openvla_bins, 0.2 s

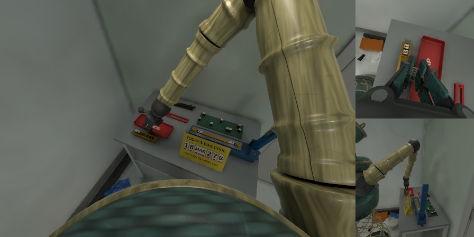R -172 36 802, -44 37 82, 50 -66 57, 14. Base. Head -2 49. Camera 731, 0 -65 -76

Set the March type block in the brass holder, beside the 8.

105 137 127 128 120 117 22 128 128 128 128 128
